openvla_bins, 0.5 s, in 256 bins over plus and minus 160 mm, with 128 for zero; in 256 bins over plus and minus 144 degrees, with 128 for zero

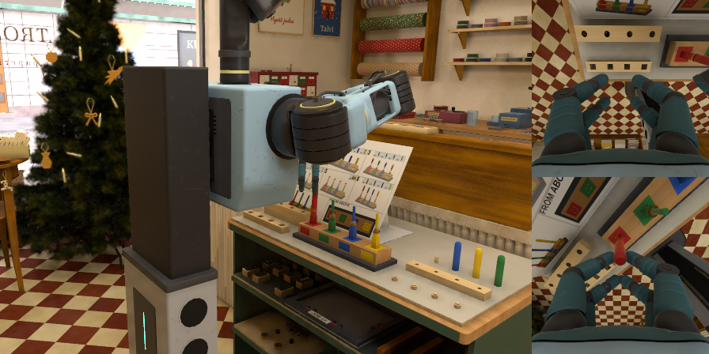R 119 30 1305, -2 97 22, -10 22 -97, 10, tips 18 -13 130, 19 13 131, -19 6 128, -19 -7 128. L 15 -33 1408, -1 98 22, 61 18 -77, 30, tips 18 23 131, 19 -23 131, -19 -23 131, -19 23 131. Base. Camera 481, 1 -97 -23

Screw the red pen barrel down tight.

139 126 138 127 182 140 0 128 128 128 128 128 128 128 128 128 128 128 128 128 128 128 128 128 128 69 128 128 128 128 128 128 128 128 128 128 128 128 128 128 128
